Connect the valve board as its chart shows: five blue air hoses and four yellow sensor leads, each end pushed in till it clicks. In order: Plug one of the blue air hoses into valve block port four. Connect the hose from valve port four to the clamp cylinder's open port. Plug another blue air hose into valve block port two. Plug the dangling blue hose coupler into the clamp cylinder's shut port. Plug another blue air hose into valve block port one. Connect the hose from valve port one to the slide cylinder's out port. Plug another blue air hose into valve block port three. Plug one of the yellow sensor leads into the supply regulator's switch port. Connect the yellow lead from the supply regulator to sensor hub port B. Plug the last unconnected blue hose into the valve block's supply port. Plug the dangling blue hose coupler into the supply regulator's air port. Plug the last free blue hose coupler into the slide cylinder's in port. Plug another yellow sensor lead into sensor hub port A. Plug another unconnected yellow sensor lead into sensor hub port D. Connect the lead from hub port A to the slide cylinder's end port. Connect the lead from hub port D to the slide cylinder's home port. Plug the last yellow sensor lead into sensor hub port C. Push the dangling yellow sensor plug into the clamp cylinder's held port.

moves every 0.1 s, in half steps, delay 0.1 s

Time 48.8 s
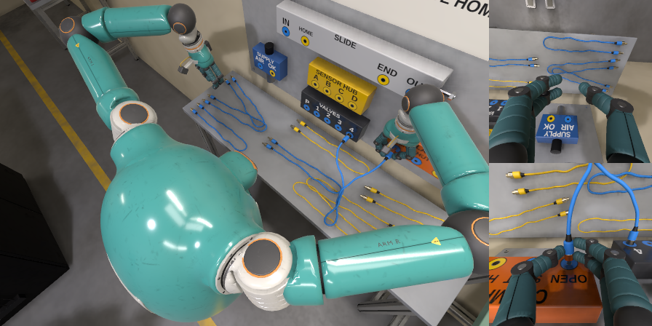C560 R586674351507600506429500571009t500484644i512511646m488510646e576612274 L454655421509599508431500573025t500521645i512479647m488480647e374599418

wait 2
R507502507t500520491i500484493m500484492
R512502511t500528484i500477488m500477487e498496511
R516502515t500529483i500476487m500476487e498496514
R519500518t500530483i500476487
R521502519
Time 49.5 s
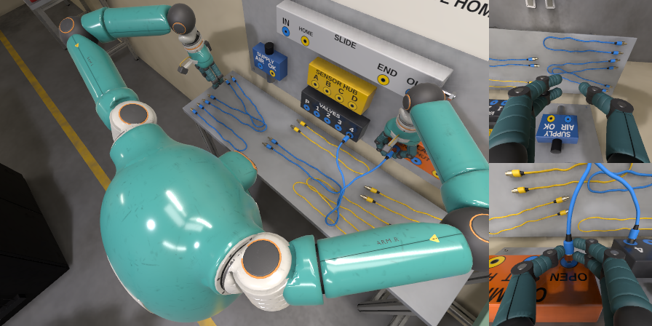C560 R587675352506600506429500571008t500485644i512511646m488510645e576612276 L454655421509599508431500573025t500521645i512479647m488480647e374599418

R522502520
R522502520
hold
R524502519
R522502517
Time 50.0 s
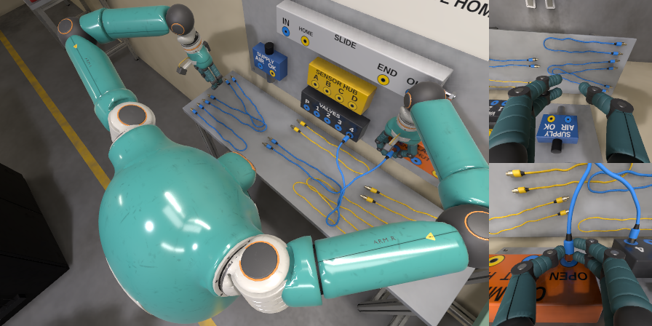C560 R587675353506600505429501571008t500485644i512511646m488510645e576612277 L453655420510599509431500573025t500521645i512479647m488480647e374599418

R518502513
R512502508
R507500507
R504500504
hold
